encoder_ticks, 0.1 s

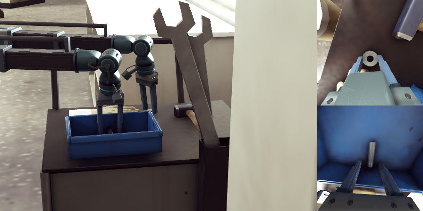R joints -29 223 200 9 -93 -111, 745 249 714, -12 10 -99, -64 -77 0, 50. L joints 25 148 177 -6 -85 51, 717 505 712, 3 12 -99, 97 -25 0, 43. Torso joints 461. Camera 1802 -967 1314, -55 78 -31, 82 58 0
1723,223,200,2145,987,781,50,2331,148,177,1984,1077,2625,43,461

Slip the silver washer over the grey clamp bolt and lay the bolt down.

1723,223,200,2145,987,781,50,2331,148,177,1984,1077,2625,33,458
